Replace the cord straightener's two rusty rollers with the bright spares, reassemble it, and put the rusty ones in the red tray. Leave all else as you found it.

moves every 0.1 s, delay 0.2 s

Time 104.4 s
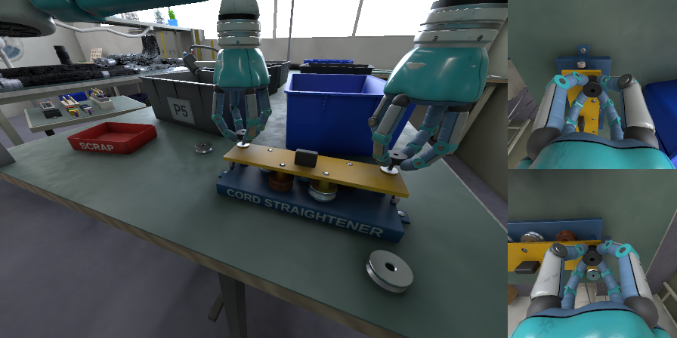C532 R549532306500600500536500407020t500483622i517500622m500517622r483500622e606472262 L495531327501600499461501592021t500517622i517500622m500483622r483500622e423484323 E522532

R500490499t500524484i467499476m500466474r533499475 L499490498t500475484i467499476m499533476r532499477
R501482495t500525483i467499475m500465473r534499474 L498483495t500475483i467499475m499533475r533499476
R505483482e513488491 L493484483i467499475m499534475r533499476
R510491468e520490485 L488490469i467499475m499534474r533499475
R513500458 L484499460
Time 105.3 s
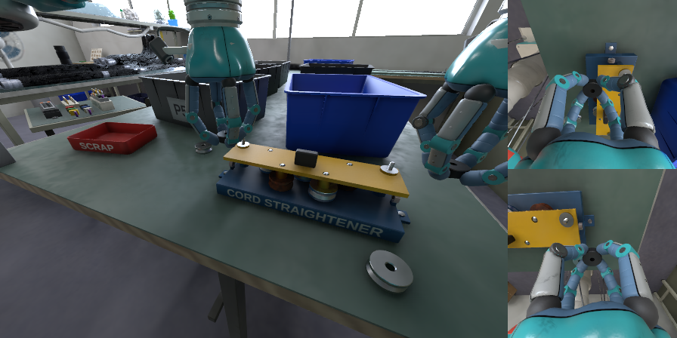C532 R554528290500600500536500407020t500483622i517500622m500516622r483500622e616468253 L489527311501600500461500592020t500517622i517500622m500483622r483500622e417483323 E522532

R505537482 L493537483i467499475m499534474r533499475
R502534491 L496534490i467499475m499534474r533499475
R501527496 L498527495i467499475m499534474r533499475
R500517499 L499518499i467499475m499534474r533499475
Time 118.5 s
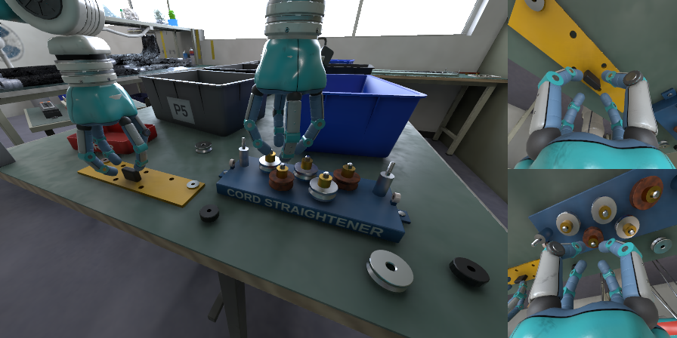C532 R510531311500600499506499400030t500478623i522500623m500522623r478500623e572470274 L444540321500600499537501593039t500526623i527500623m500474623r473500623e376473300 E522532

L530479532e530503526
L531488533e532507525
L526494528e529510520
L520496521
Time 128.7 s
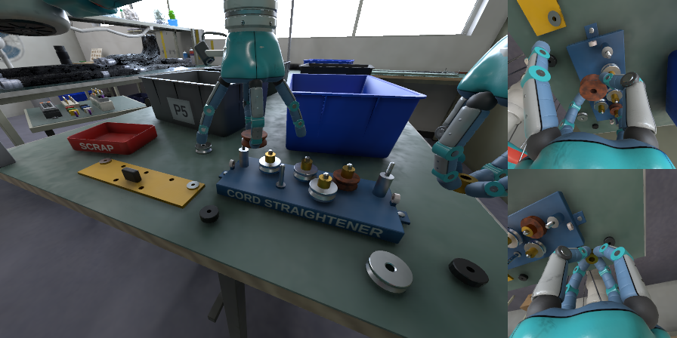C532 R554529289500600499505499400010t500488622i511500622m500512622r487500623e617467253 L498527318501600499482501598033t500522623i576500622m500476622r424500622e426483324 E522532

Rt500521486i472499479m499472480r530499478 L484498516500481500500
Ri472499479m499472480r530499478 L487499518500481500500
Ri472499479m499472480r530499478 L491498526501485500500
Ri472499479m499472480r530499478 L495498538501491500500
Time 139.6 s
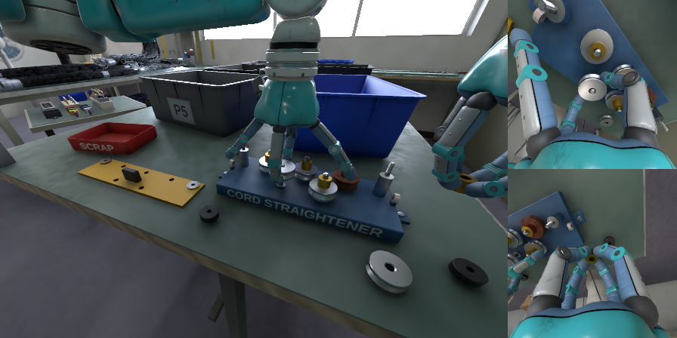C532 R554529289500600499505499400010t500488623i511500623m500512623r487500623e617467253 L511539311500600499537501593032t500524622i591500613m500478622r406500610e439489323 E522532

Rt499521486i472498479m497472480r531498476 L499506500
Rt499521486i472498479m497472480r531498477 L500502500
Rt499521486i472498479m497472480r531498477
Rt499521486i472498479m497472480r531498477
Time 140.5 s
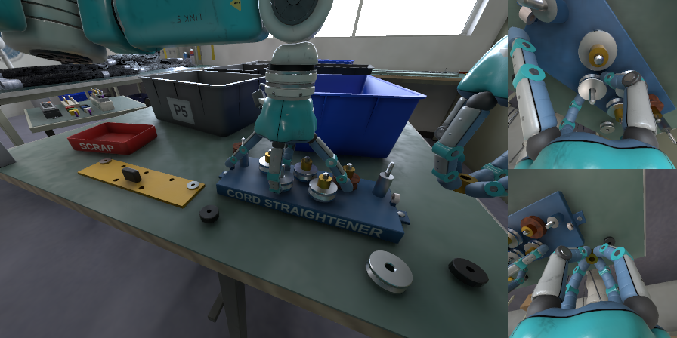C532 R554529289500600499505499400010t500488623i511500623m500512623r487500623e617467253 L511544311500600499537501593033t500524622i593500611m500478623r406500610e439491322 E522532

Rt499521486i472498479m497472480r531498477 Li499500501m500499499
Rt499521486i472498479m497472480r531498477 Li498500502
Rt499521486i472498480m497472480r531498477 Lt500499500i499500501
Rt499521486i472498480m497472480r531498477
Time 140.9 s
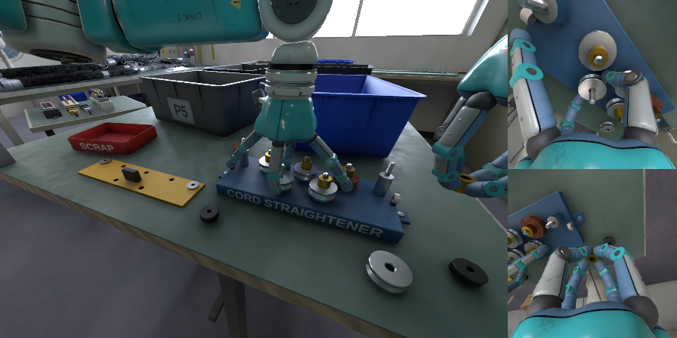C532 R554529289500600499505499400010t500488623i511500623m500512623r487500623e617467253 L511544311500600499537501593039t500527622i590500614m500474623r406500610e439491322 E522532

Rt499521486i472498480m497472480r531498477 Li501500499
Rt499521486i472498479m497472480r531498477 L499498499
Rt499521486i472498479m497472480r531498477 L499497499
Rt499521486i472498480m497472480r531498477 L500496499
Rt499521486i472498480m497472480r531498477 L500490499
Rt499521486i472498480m497472480r531498477 L500482499
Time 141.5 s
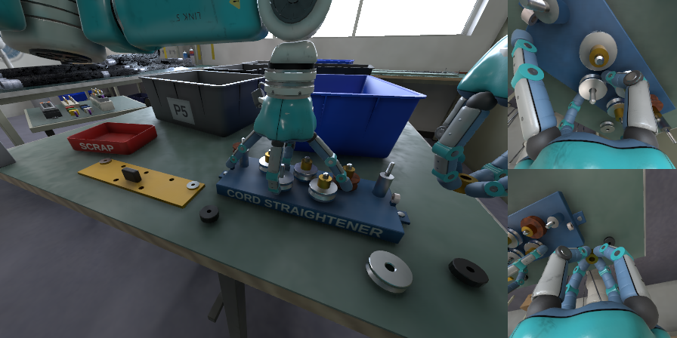C532 R554529289500600499505499400010t500488623i511500623m500512623r487500623e617467253 L511543311500600499537501593038t500526622i591500613m500475623r406500610e439491322 E522532

R495498502t499521486i472498480m497472480r531498477 L498473500
R487498506t499521486i472498480m497472480r531498477 L495465502i502500499m500498500r499500499
R475499512t499521486i472498480m497472480r531498477 L485466509t500501500i504500497r498500499
R466499517t499521486i472498480m497472480r531498477 L471475518i504500497m500498500
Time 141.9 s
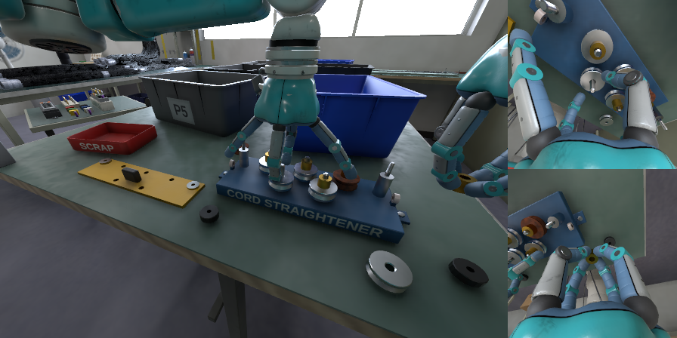C532 R554529289500600499505499400010t500488623i511500623m500512623r487500623e616467253 L510537311500600499537501593038t500526622i591500613m500475623r406500610e439488323 E522532

R459498520t499521486i472498480m497472480r531498477 L461486524t500502500
R455498522t499521486i472498480m497472480r531498477 L457493526i502500498
R454498523501500500500t499521486i472498480m497472480r531498477 L457497526t500501501
R454499523t499521486i472498480m497472480r531498477e453500521 L457498526
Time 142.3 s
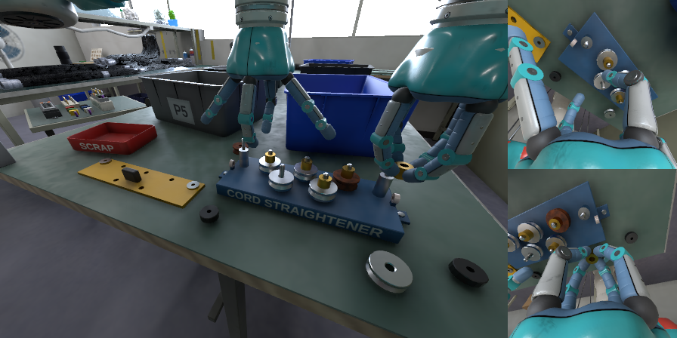C532 R541529296500600499505499400010t500488623i511500623m500512623r487500623e604468263 L500526318500600499537501593041t500527623i595500610m500473623r404500608e428481324 E522532

R456499522t499521486i472498480m497472480r531498477e454499517 L457499526i502500498m500499500
R460501520t499521486i472498480m497472480r531498477e456502513 L457499527
R469505515t499521486i472498480m497472480r531498477e465505508 L459498525
R480509509t499521486i472498480m497472480r531498477 L463498522
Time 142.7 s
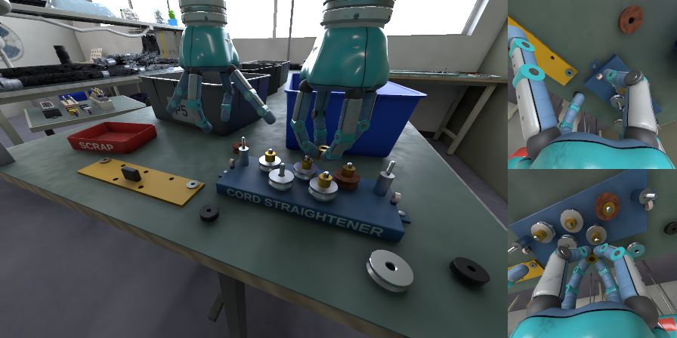C532 R521528306500600500506500400010t500488623i511500623m500512623r487500623e584468272 L481525329500600499537501593042t500528623i594500610m500472623r404500609e410478321 E522532

R491508504t499521486i472498480m497472480r531498477 L471499518
R497503501t499521486i472498480m497472480r531498477 L478499513
Rt499521486i472498480m497472480r531498477 L487498508
Rt499521486i472498480m497472480r531498477
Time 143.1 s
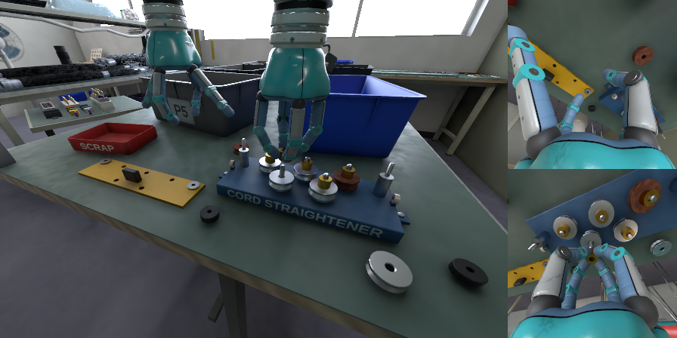C532 R512532311500600500506500400010t500488623i511500623m500512623r487500623e573471274 L466526339500600499537501593043t500528623i594500610m500472623r404500609e397476316 E522532

Rt499521486i472498480m497472480r531498477
Rt499521486i472498480m497472480r531498477
Rt499521486i472498480m497472480r531498477
R500500499t499521486i472498480m497472480r531498477
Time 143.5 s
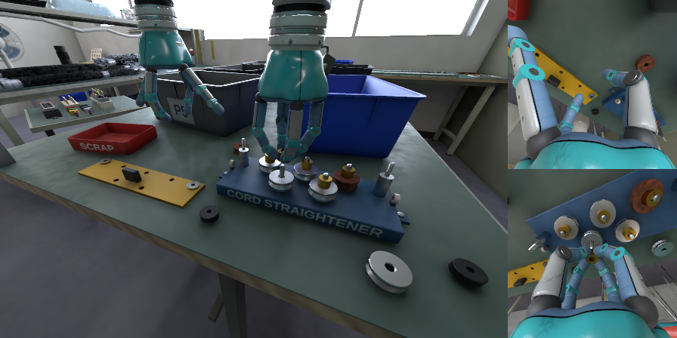C532 R511532311500600500506500400010t500488623i511500623m500512623r487500623e573471274 L462526341500600499537501593043t500528623i594500610m500472623r404500609e395475315 E522532

R500503500t499521486i472498480m497472480r531498477
R500505500t499521486i472498480m497472480r531498477
R500504499t499521486i472498480m497472480r531498477
R500504499t499521486i472498480m497472480r531498477
R500504499t499521486i472498480m497472480r531498477
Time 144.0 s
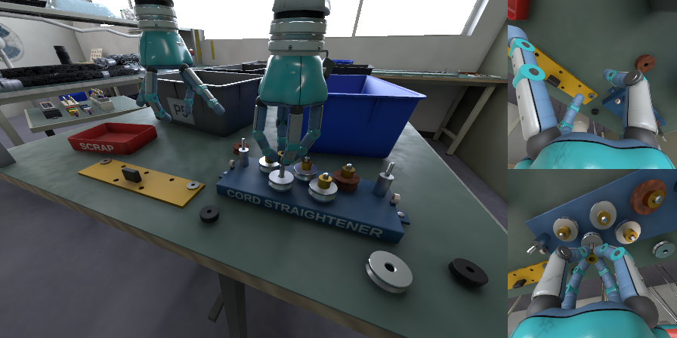C532 R512534311500600500505500400010t500488623i511500623m500512623r487500623e573472274 L463526341500600499537501593043t500528623i594500610m500472623r404500609e395475315 E522532

R500503499t499521486i472498480m497472480r531498477
R500503499t499521486i472498480m497472480r531498477
R500504499t499521486i472498480m497472480r531498477
R500505499t499521486i472498480m497472480r531498477
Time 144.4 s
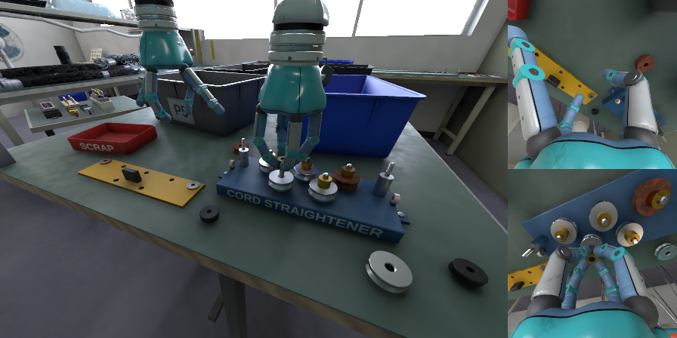C532 R512536311500600500505500400010t500488623i511500623m500512623r487500623e573473274 L463526341500600499537501593043t500528623i594500610m500472623r404500609e395475315 E522532

R500507499t499521486i472498480m497472480r531498477
R500508499t499521486i472498480m497472480r531498477
R500506499t499521486i472498480m497472480r531498477
Rt499521486i472498480m497472480r531498477
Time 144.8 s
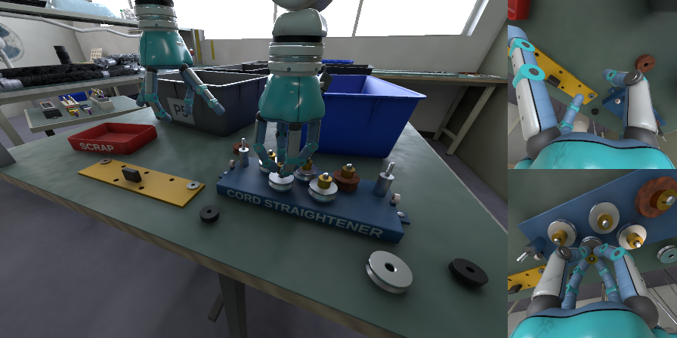C532 R512539311500600500505500400010t500488623i511500623m500512623r487500623e573475274 L463526341500600499537501593043t500528623i594500610m500472623r404500609e395475315 E522532

Rt499521486i472498480m497472480r530498477
Rt499521486i472498480m497472480r530498477
Rt499520486i473498480m498473481r529498478
Rt500510494i486499492m498486492r516499491
R500499500t500499500i500500501m500500501r500500501
Rt500498500i501500500m500501500r499500500
Rt500498500i503500500m500503500r498500500
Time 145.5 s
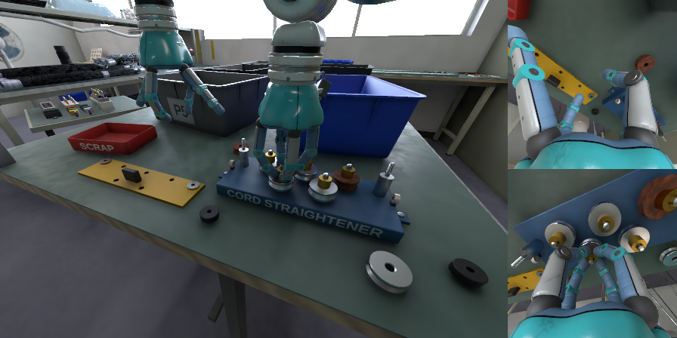C532 R512540311500600500506500400011t500488622i511500623m500512623r487500623e573476274 L463526341500600499537501593043t500528623i594500610m500472623r404500609e395475315 E522532

Rt500497500i503500499m500503499r497500499
Rt500493500i509500499m500507499r493500499
Ri508500500m500507500r492500499
Rr495500500
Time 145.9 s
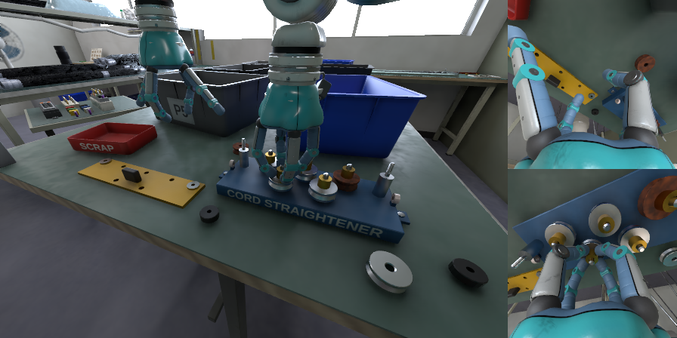C532 R512541311500600500506500400018t500484623i515500623m500515623r484500623e573476274 L463526341500600499537501593043t500528623i594500610m500472623r404500609e395475315 E522532

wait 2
R499498499
hold
R500497499
R500496499
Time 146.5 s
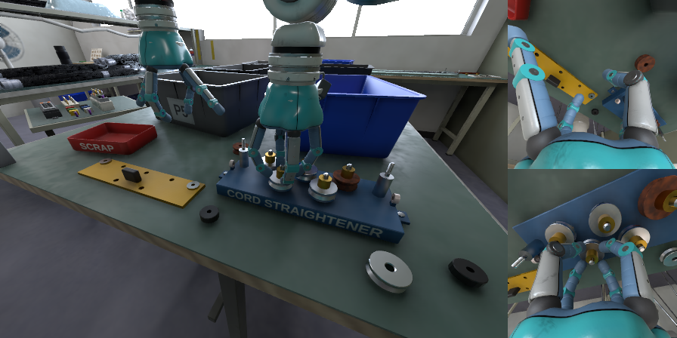C532 R512540311500600500505500400030t500479623i522500623m500522623r478500623e573476274 L463526341500600499537501593043t500528623i594500610m500472623r404500609e395475315 E522532

R500491499
R500484499
R506478499
R516475499
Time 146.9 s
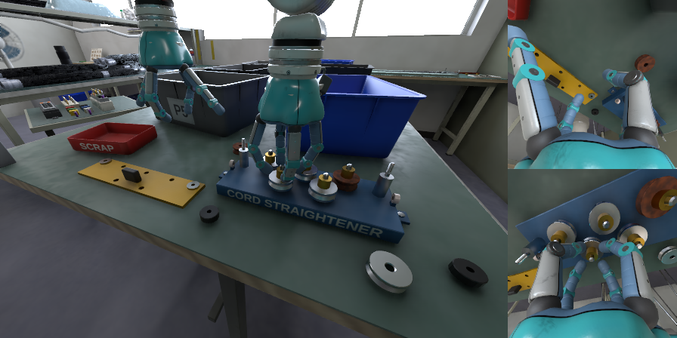C532 R512538311500600500505500400030t500479623i522500623m500522623r478500623e573475274 L463526341500600499537501593043t500528623i594500610m500472623r404500609e395475315 E522532

R530480500
R541490500e536492491
R543497500
R540499500
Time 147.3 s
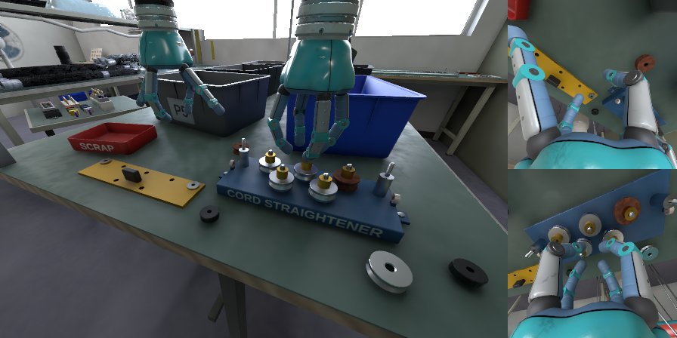C532 R521530311500600500506500400030t500479623i522500623m500522623r478500623e580470273 L463526341500600499537501593043t500528623i594500610m500472623r404500609e395475315 E522532

R530502500
R521505500500499500500
R511506499
R504502499
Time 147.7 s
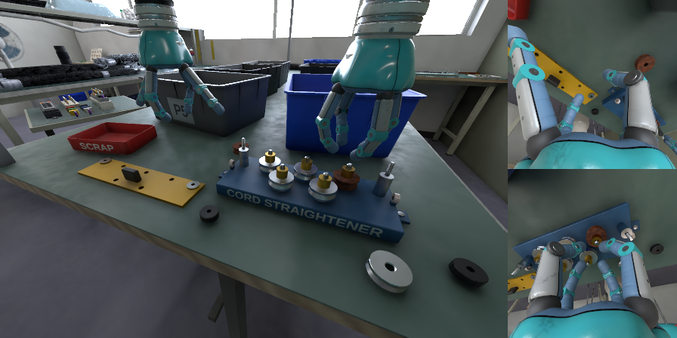C532 R536530312500600500506500400030t500479623i522500623m500522623r478500623e593469269 L463526341500600499537501593043t500528623i594500610m500472623r404500609e395475315 E522532

hold
hold
R499499499
R499504499
R499510499
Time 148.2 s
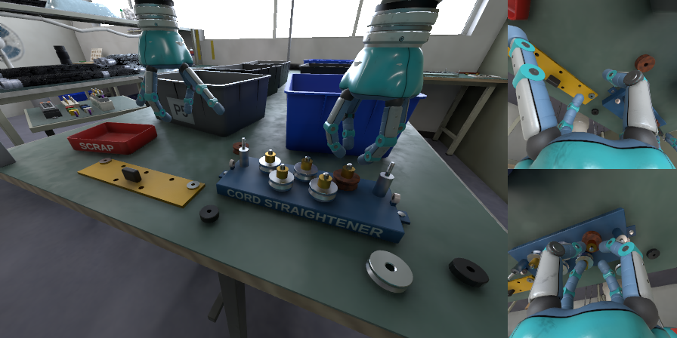C532 R538532312500600500506500400030t500479623i522500623m500522623r478500623e595471268 L463526341500600499537501593043t500528623i594500610m500472623r404500609e395475315 E522532

R499513499
R499512499
R499511499
R500510499
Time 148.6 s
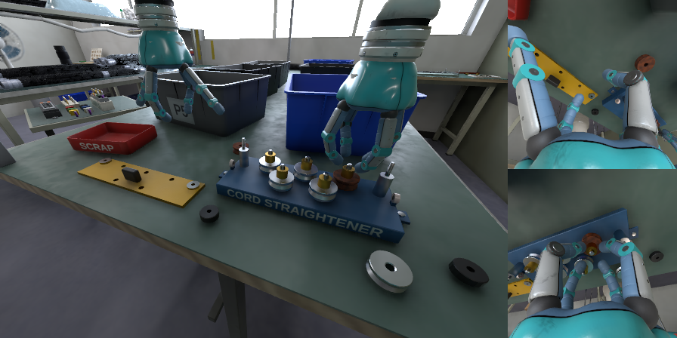C532 R538536311500600500506500400030t500479623i522500623m500522623r478500623e595473268 L463526341500600499537501593043t500528623i594500610m500472623r404500609e395475315 E522532

R500505499
hold
hold
Rt500503500i496500500m500496500r503500500 Lt500501500
